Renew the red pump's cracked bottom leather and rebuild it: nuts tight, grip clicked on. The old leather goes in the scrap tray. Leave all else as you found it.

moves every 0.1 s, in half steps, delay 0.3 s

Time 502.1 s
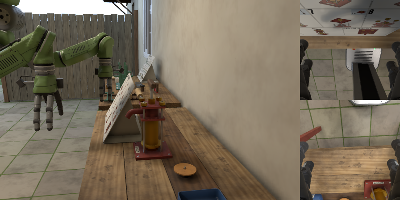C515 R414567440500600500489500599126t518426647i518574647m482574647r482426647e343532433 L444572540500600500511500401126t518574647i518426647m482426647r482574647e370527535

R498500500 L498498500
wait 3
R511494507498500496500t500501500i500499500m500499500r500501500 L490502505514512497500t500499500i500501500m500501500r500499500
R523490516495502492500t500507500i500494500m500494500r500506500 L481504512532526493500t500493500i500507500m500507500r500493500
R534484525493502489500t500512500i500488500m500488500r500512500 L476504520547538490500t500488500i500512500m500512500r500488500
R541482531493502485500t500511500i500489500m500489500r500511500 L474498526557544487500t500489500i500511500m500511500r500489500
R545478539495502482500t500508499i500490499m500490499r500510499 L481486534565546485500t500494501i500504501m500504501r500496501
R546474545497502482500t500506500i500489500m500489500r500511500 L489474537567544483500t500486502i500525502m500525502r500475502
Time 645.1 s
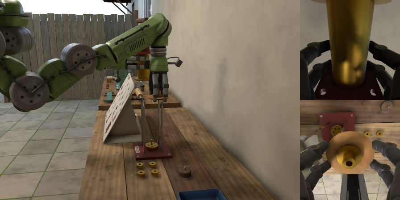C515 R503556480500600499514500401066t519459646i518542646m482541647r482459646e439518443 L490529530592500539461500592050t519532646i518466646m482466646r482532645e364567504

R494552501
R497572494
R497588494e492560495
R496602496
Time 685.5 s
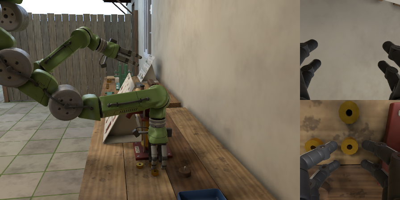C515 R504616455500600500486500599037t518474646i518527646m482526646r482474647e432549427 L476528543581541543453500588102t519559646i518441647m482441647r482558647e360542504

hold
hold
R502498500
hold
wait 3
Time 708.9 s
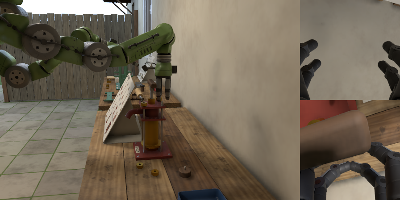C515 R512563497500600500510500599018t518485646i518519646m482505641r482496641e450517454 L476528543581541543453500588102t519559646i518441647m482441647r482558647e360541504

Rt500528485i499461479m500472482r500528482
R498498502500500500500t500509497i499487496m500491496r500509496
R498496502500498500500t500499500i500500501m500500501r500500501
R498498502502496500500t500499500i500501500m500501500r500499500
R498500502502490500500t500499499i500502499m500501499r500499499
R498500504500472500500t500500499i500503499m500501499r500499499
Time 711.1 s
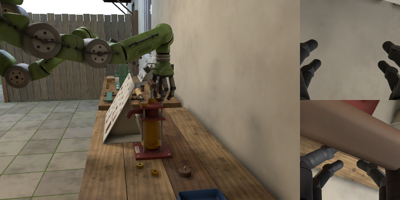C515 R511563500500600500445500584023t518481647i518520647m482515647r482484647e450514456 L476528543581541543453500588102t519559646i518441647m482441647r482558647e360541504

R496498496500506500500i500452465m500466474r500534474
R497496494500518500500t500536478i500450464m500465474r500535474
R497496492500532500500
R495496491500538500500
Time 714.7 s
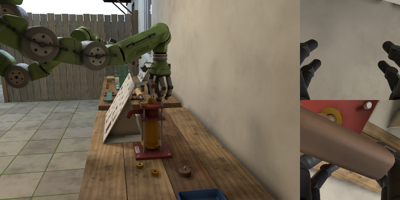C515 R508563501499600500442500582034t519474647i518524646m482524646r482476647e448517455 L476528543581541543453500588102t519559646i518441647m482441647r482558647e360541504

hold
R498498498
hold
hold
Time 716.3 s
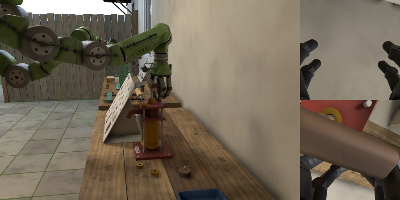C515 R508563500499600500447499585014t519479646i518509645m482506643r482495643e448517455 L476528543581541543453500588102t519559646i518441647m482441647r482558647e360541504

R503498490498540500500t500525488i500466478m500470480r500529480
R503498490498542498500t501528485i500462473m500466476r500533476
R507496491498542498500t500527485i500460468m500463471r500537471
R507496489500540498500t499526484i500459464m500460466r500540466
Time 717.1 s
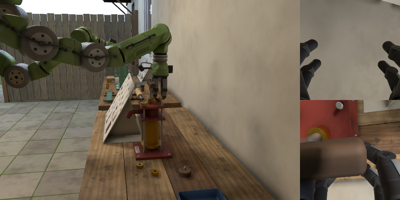C515 R507564499498600500498500600000t519493641i518502642m482505643r482496643e448518454 L476528543581541543453500588102t519559646i518441647m482441647r482558647e360541504

R498498498
Ri500462469m500459468r500540468
R501500494499502494500t500516491i500461468
hold
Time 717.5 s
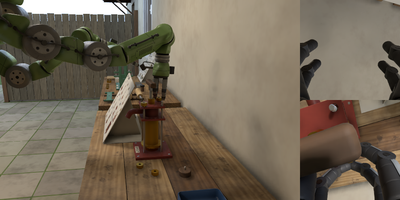C515 R507563499494600501504499600000t519498639i518503643m482505644r482496644e449517454 L477528543581541542453500588102t519559646i518441647m482441647r482558647e360541504

R501500494t500513493i500464472m500463473r500537473
Rt500499501i500484489m500483490r500516490
R501498494t500482507i500513501m500511501r500489501
Rt499476508i500523502m500521503r500478503
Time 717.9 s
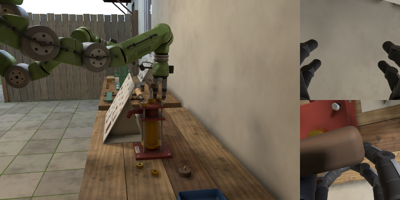C515 R507563499496600501504499600000t519498639i518503644m482505644r482496644e449518454 L476528543581541542453500588102t519559646i518441647m482441647r482558647e360541504

R501496492t499473508i500525503m500520503
Rt499475506i500516502r500485502
R505486492500496496500t499484501i500506500r500494500
R517464492499488492500t500491500i500501500r500498500
R527456470497480492500t500497500
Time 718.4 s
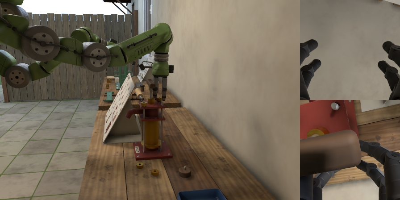C515 R508563498497600500505500600033t518474647i518524646m482523647r482477647e449518454 L477528543581541542453500588102t519559646i518441647m482441647r482558647e360541504

R530470438498476496500t501507500
R527490408500478498500t500509499
R522496392t500507499
R517498383498496500500
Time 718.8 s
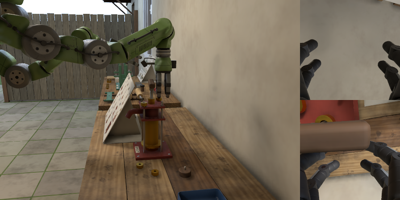C515 R513557494501600499494501600046t518464647i518527646m482526647r482473647e451515452 L476528543581541542453500588102t519559646i518441647m482441647r482558647e360541504

R513498381t500502500
R508506386
R504518390
R497544407
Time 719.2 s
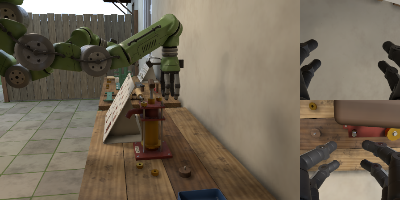C515 R517556476502600500487500599038t518473646i518527646m482526647r482473647e451520442 L477528543581541542453500589102t519559646i518441647m482441647r482558647e360541504

R486576434
R478598458
R473606471
R472606475500500500500
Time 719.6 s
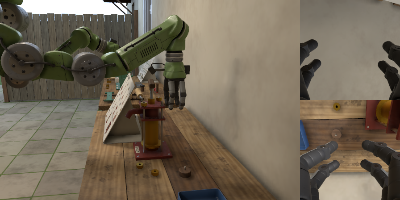C515 R518563452502600499486501599037t518474647i518527646m482526647r482473647e448530429 L476528543581541542453500588102t519559646i518441647m482441647r482558647e360541504

R470606475
R470604475
R472602475
R476586480
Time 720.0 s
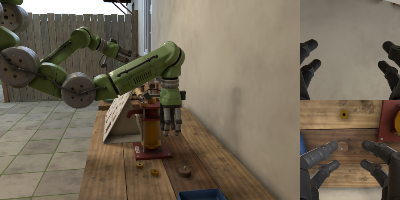C515 R514582446501600499486501599037t518474647i518527646m482526647r482473647e442541426 L477528543581541542453500588102t519559646i518441647m482441647r482558647e360541504

R481566484
R489538491
R492516495
R496502498
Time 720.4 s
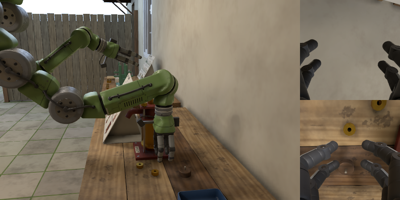C515 R509603441501600499486501599037t518474647i518527646m482526647r482473647e434551422 L476528543581541543453500588102t519559646i518441647m482441647r482558647e360541504

hold
hold
hold
hold
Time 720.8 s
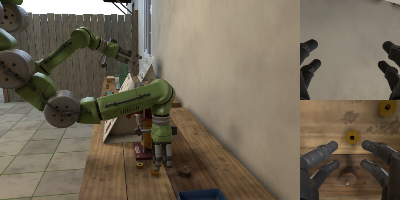C515 R507608440501600499486501599037t518474647i518527646m482526647r482473647e432553421 L477528543581541543453500588102t519559646i518441647m482441647r482558647e360541504

R498496504
hold
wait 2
R496512502e500488500 Le496490500
R492526503502500502500e500490500
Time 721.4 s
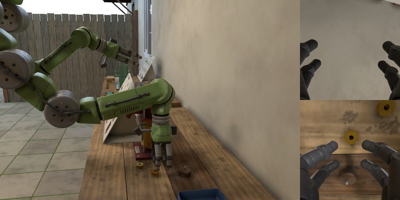C515 R507608441501600499486501599037t518474647i518527646m482526647r482473647e432553421 L476528543581541543453500588102t519559646i518441647m482441647r482558647e360541504

R492530503
R494528501
R498522500500500500500
R498520500
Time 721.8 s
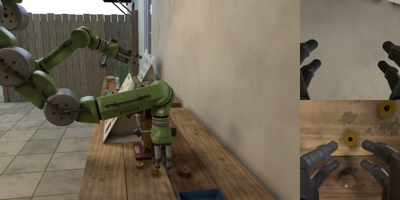C515 R507611441501600499487501599037t518474647i518527646m482526647r482473647e432551421 L476528543581541543453500588102t519559646i518441647m482441647r482558647e359540504

R498512498
hold
hold
hold
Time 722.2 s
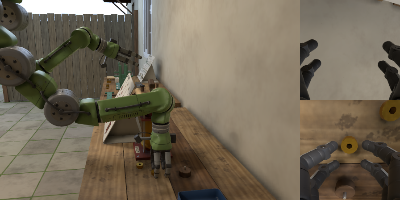C515 R506616441500600500486500599037t518474647i518527646m482526647r482473647e432552421 L476528543581541543453500588102t519559646i518441647m482441647r482558647e359540504

R498500500t500506500i500495500m500494500r500506500
Rt500511500i500489500m500488500r500512500
R498500500t500512500i500488500m500487500r500512500
Rt500505500i500490500m500494500r500506500
Rt500502499i500498499r500503499
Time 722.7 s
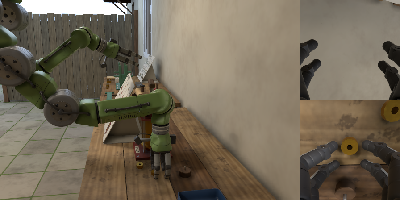C515 R506617441500600500486500599031t518477647i518524646m482524647r482476647e432552421 L476528543581541543453500588102t519559646i518441647m482441647r482558647e359540504

Rt500510496i500486495m500489495r500511495
Rt500519492i500475489m500477489r500523489
Rt500524488i500467483m500471483r500528484
Rm500479487r500521488
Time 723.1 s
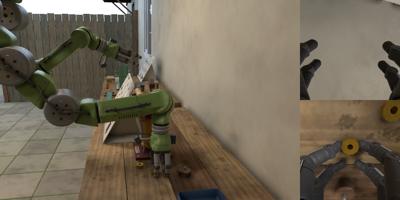C515 R506617441500600500486500599021t518482647i518519648m482515647r482485647e432552421 L476528543581541543453500588102t519559646i518441647m482441647r482558647e359540504

R498496500t500524489i500466483m500479488
R498474500t500523489
R500446500
R506420505
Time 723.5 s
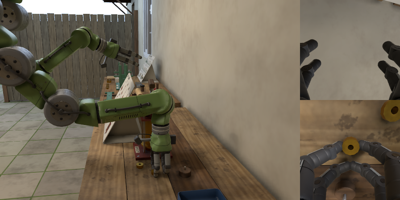C515 R506617441500600500486500599018t518484646i518519646m482505642r482495642e432552421 L477528543581541543453500588102t519559646i518441647m482441647r482558647e359540504

R511404511
R520394518
R528396523
R532398525
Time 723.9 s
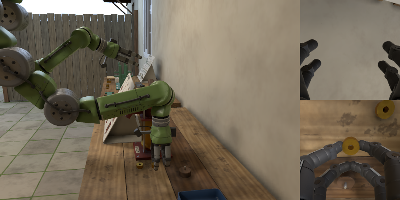C515 R507608441500600500486500599018t518484646i518519647m482505642r482495642e432551421 L477528543581541543453500588102t519559646i518441647m482441647r482558647e359540504

R532396525
R530396525
R530398525
R527402533
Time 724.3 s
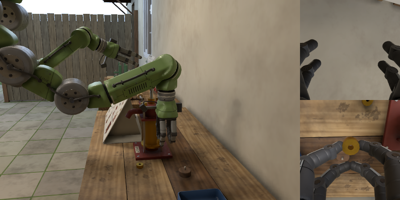C515 R512587446500600500486500599018t518484646i518519647m482505642r482495642e440542425 L476528543581541543453500588102t519559646i518441647m482441647r482558647e359540504

R522410546
R509438571
R498468592
R489492601
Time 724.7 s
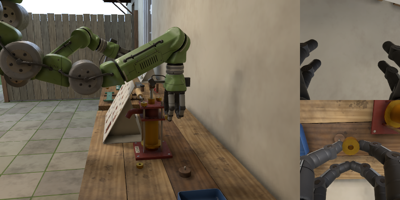C515 R519566451500600500486500599018t518484646i518519647m482505642r482495642e449528429 L476528543581541543453500588102t519559646i518441647m482441647r482558647e359540504

R487498597
R487500575
R491500551
R494500526
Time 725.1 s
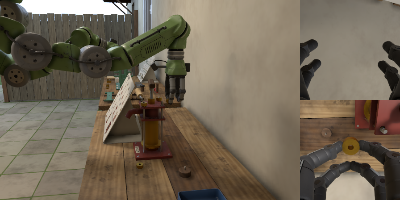C515 R520558472499600499486501599018t518484646i518519647m482505642r482495642e453518442 L477528543581541543453500588102t519559646i518441647m482441647r482558647e359540504

R495498506
hold
hold
hold
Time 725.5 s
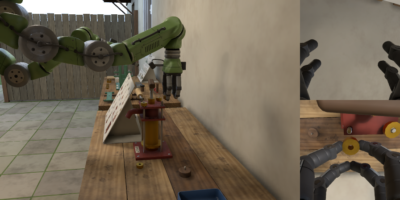C515 R518558482500600499487501599018t518484646i518519647m482505642r482495642e453516446 L476528543581541543453500588102t519559646i518441647m482441647r482558647e359540504

hold
hold
R496498498
hold
hold
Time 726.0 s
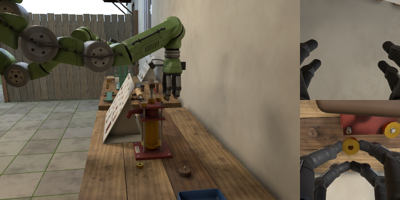C515 R518558481500600500486500599018t518484646i518519647m482505642r482495642e453516446 L476528543581541543453500588102t519559646i518441647m482441647r482558647e359540504

hold
R494498497
R490500495
R486500495
R486498495
R486500495500498500500
R486500495
